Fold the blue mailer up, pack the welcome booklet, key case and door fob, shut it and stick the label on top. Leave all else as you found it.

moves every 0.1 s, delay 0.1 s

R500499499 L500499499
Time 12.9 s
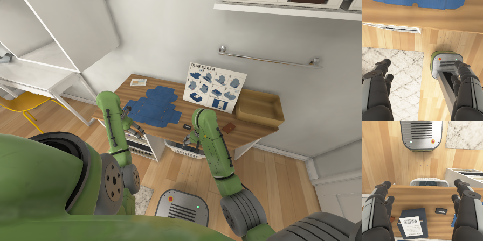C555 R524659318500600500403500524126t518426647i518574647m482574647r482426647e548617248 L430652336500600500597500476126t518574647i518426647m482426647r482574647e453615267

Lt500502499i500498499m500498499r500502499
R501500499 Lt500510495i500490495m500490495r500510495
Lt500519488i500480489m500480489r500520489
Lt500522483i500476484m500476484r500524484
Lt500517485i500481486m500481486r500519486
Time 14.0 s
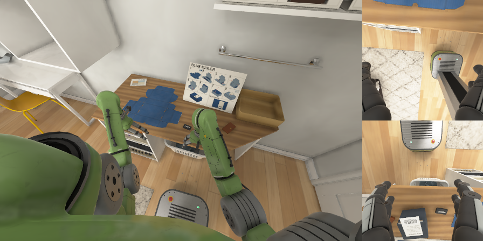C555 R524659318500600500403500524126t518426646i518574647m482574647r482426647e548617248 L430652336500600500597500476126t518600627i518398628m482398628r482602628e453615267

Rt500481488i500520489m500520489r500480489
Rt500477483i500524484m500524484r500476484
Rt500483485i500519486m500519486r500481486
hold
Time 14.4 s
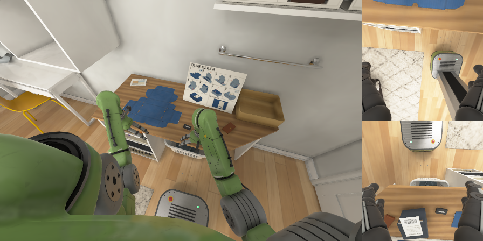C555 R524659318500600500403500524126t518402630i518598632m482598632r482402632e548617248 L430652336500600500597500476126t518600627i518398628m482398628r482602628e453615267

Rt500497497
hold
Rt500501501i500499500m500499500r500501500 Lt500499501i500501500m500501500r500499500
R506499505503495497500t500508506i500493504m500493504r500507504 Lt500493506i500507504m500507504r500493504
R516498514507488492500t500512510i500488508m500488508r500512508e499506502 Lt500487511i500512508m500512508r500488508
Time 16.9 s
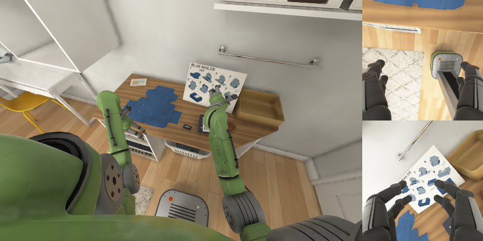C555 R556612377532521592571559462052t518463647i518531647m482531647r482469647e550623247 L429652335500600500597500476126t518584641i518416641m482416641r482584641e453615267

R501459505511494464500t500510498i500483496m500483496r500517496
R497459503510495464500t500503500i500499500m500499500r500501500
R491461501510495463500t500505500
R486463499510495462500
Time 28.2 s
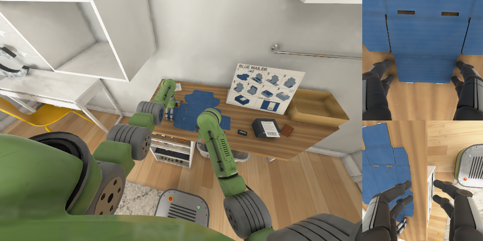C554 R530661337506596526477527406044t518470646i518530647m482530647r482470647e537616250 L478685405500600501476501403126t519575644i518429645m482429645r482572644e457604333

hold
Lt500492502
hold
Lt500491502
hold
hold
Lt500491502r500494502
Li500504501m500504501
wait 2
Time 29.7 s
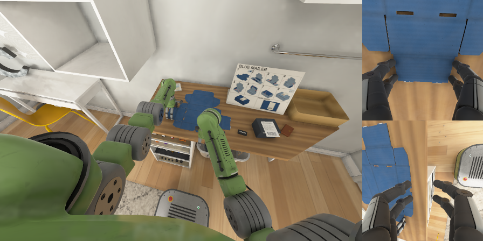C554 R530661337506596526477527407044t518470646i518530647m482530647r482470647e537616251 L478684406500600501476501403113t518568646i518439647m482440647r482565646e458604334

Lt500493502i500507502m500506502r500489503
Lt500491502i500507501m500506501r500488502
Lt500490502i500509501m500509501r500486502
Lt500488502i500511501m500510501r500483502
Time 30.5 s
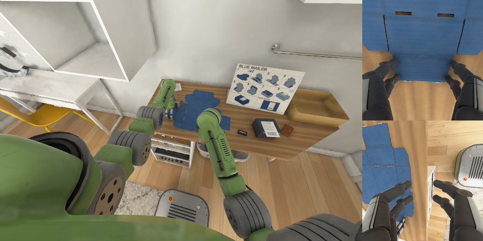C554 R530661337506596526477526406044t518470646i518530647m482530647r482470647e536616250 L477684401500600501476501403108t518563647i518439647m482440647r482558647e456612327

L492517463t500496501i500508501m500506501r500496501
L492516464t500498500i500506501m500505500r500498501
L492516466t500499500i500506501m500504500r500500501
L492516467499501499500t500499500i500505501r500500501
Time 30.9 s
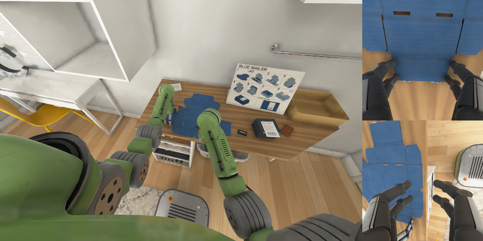C554 R530661337506596526477527406044t518470646i518530647m482530647r482470647e537616250 L475684388499600501477501403109t518563647i518438646m482439647r482557647e454624314

L493516469i500504501m500503501r500501501
L494516478t500500501i500504501m500503501r500502501
Li500504501m500503501
L497516494
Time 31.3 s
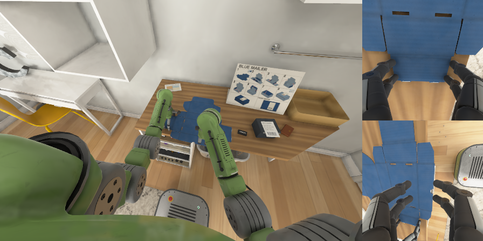C554 R530661337506596526477527406044t518470646i518530647m482530647r482470647e537616250 L474684381499600501476501403112t518564647i518436646m482437646r482556646e453628307

Lm500503501
L498502501500500500500i500504501r500504501
hold
Lr500503500
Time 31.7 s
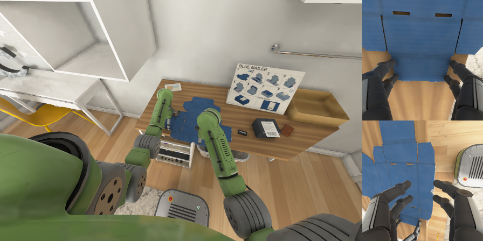C554 R530661337506596526477527406044t518470646i518530647m482530647r482470647e537615250 L474683380499600500476500403110t518564648i518438647m482439647r482559647e453628306

Lt500499499
Li500503501m500502500r500499500
L498501499i500503500
hold
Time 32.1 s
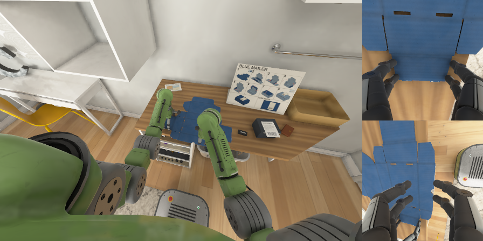C554 R530661337506596526477527406044t518470646i518530647m482530647r482470647e537615249 L474683380499600501476500403108t518563647i518439647m482440647r482559647e453628306

hold
L499502501t500499500i500499500m500499500r500501500
hold
Lt500500501i500498500m500498500r500502500
Lt500507500i500492500m500492499r500508499
Lt500514498i500485498m500484498r500516498
Li500484497m500483497r500517497
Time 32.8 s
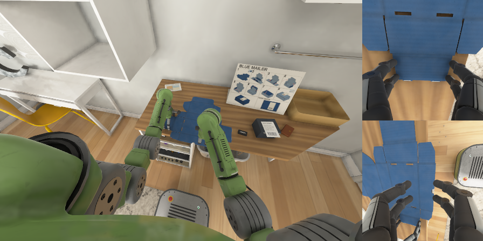C554 R530661337506596526477527406044t518470646i518530647m482530647r482470647e537616249 L474683380499600501476501403116t518566647i518435647m482436647r482564647e453628305

Lt500510497
Lr500505498
hold
hold
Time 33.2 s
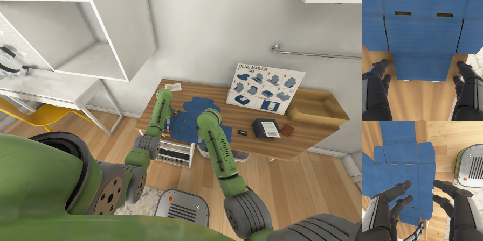C554 R530661337506596526477527406044t518470646i518530647m482530647r482470647e537616249 L474683380499600501476501403126t518579644i518422644m482421644r482578644e453628305

hold
hold
L499500499
L498495496499500499500
L506488493500500500500t500494503i500504502m500506502r500495502
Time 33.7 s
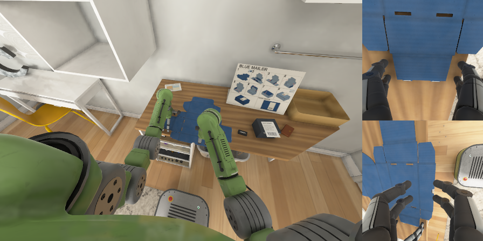C554 R530661337506596526477527406044t518470646i518530647m482530647r482470647e537615249 L474683379499600501476500403126t518579643i518422644m482421644r482579644e453628305

L524480492501498504500t500488503i500509503m500511503r500490503
L536479492502493505500t500488502i500511502m500511502r500489502
L535486496504482500500t500493501i500510501m500510501r500490501
L528495500505474494500i500511500m500511500r500489500
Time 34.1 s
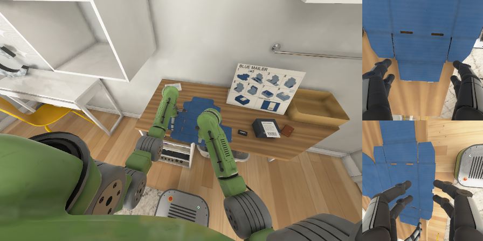C554 R530661337506596526477527406044t518470646i518530647m482530647r482470647e537616249 L485674376495600503484503401120t518567646i518432647m482432647r482569646e459625303

L520500503505471490500t500499500i500512500m500512500r500487500
L516503503506470489500t500493500i500512500m500511500r500488500
L516503503506470490500t500491500i500512500m500512500r500487500
L517503503506470490500t500490500i500512500m500512500r500487500
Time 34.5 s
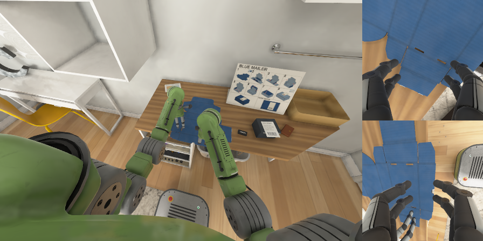C554 R530661337506596526477527406044t518470646i518530647m482530647r482470647e537615249 L495673377505599512529510405100t518562647i518446647m482446647r482554646e459626299

L518502503506470490500t500491500i500505500m500505500r500494500
L517503502506470490500t500491500i500505500m500505500r500495500e515505491
L517503503506470490500t500491500i500504500
L517503503506470489500t500497500i500502500m500501500r500498500
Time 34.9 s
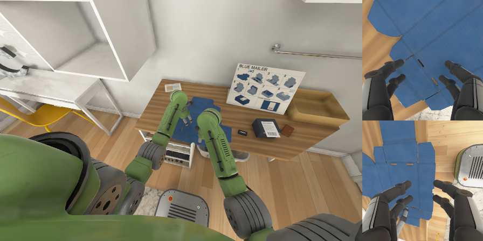C554 R530660337506596526477527406044t518470646i518530647m482530647r482470647e537615250 L503673379511596525570510429080t518550647i518454647m482455647r482545646e460629295

L517502503506470489500t500498500i500509500m500509500r500491500
L515506502506472491500t500501500i500501500m500501500r500499500
L513510501505477493500t500496500r500501500
R499505500501500500500 L509514501504484495500
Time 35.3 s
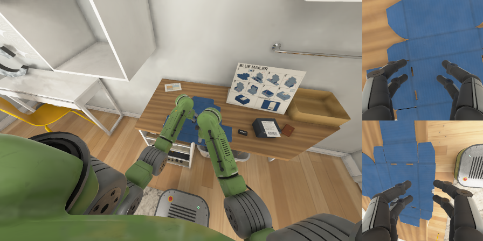C554 R530660337506596526477527406044t518470646i518530647m482530647r482470647e537615250 L511674381511592538594503466072t518547647i518459647m482459647r482540646e462630291

R499513498503500499500 L503518501502493497500
R499519495504500498500 L499518500
R499520494505500498500 L497516499
R499520494505500499500 L497516499
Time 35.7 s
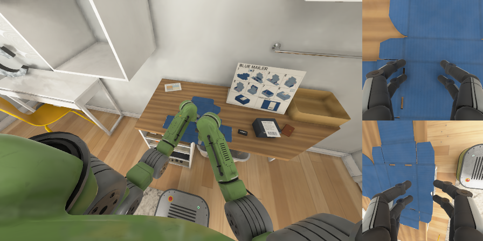C554 R531665335508595531477532408044t518470646i518530647m482530647r482470647e538619244 L513680381510590542597500476070t518544647i518457647m482456647r482542646e462632290

R499521495505500499500 L497521499m500501500r500501501
R499518498504500499500 L496523499
R499511501 Lm500503500r500502503
L495523499r500503503
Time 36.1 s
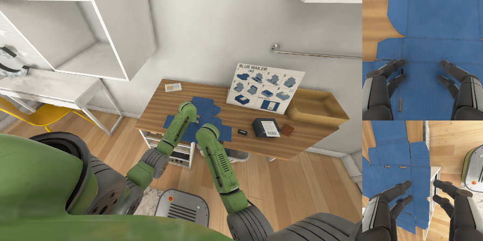C554 R531672334509592537478539410044t518470646i518530647m482530647r482470647e540623241 L514681383512590543597498476070t518544647i518457647m482455646r482541644e463633292

Lm500504501
Lr500504504
R499507505 Lm500505501
R498515507500500500500e504511488 Lm500505501r500504504e513499501
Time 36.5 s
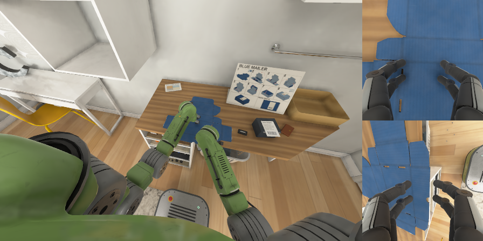C554 R531672334509592538478539411044t518470646i518530647m482530647r482470647e540623240 L514681383513590542597498475070t518544647i518457647m482455646r482541645e463632292

R497522508501500499500e505515487 Lr500505504e513498501
R497524508502501499500 Lm500506501
R498523509502501499500
R499522511502500499500 Lm500506501r500506504
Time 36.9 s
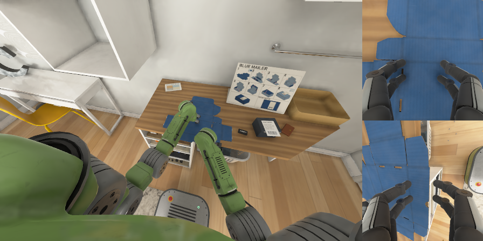C554 R531679336511591540477541412044t518470646i518530647m482530647r482470647e540627241 L514680383513590542597497475070t518544647i518457647m482455646r482541646e463631292

R500518514 Lm500506501
R502510519 Lm500507501r500507503
R503501520500500500500 L496525500499499504500
R503492516 Lm500507500
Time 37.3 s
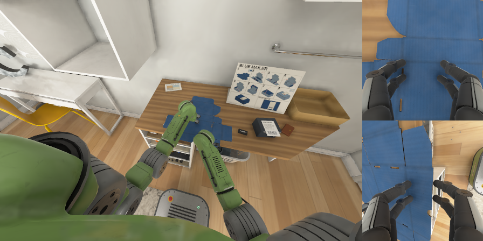C554 R531684342511590542478543413044t518470646i518530647m482530647r482470647e539628245 L514679383513590542597497475070t518544647i518457647m482456647r482542647e463631292

R502488512 L497525499m500507500r500507503
R501489511
R500491511i500496500m500497500 Lr500508503
R500491510m500495499 Lr500508502
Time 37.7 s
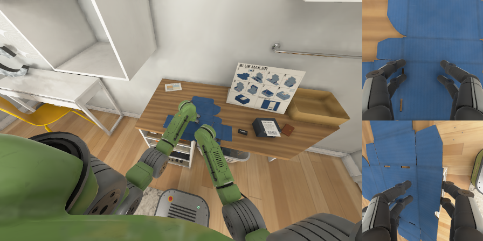C554 R532679344511590542478543413048t518470646i518534647m482534647r482470647e538627248 L514679383513590542597497476070t518544647i518457647m482456647r482542647e463631292

R500491510i500494499m500494499
R500491511i500493499m500493499 Lm500508500r500509502
R500491512i500492499m500493499
R501492512i500492499m500492499
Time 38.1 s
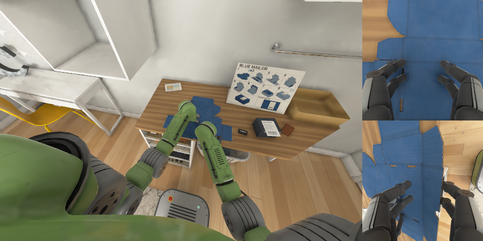C554 R533675346511590542478543413048t518470646i518534647m482534647r482470647e538626250 L514679383513590542597497476070t518544647i518457647m482456647r482542647e463631292

R501494513i500491498m500491499 Lm500508499
R501494514i500491498m500491499 Lr500509502
R501495514i500491498m500491499
R501496515i500491499
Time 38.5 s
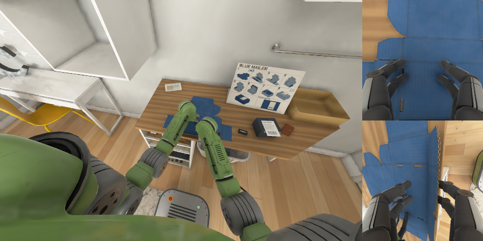C554 R534672350511590542478543413046t518470646i518531647m482531647r482470647e537625253 L514680383513590542597497476070t518544647i518457647m482457646r482543646e463631292

R502497516m500492499 Lr500509502
R502497517 Lm500508500
R502499517m500493498
R502500517
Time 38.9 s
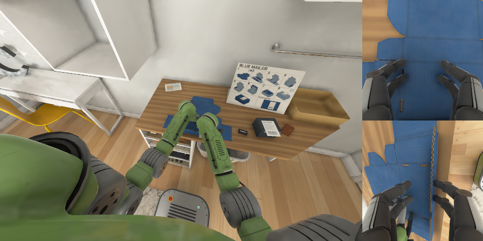C554 R535670354511590542478543412044t518470646i518530647m482530647r482470647e537624257 L514680383513590542597497476070t518544647i518457647m482457646r482543646e463631292

R503502517
R503503517i500494498 Lr500510502
R503505516
R502506515m500495499
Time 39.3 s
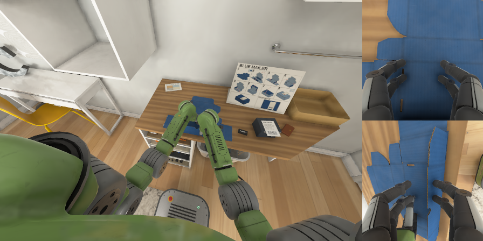C554 R536670359511590541478543412042t518470646i518528646m482528646r482470647e536623262 L514680383513590542597497476070t518544647i518457647m482457646r482543646e463631292

R502507513i500496499
Ri500497500m500496500
Ri500499500m500497500
hold
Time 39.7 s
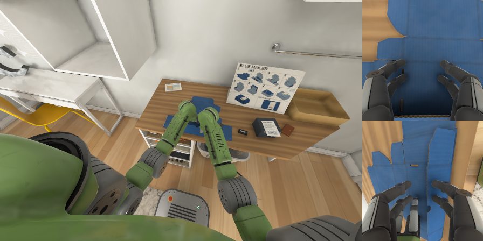C554 R537671362511590542478543412041t518470646i518526646m482528646r482470647e536623263 L514680383513590542597497476070t518544647i518457647m482457646r482543646e463631292

Ri500500501m500498500
R498505500t500505500i500496501m500494500r500505500
R496508490m500495500 Lm500508501
R493511481t500505500i500496500m500496500r500505500
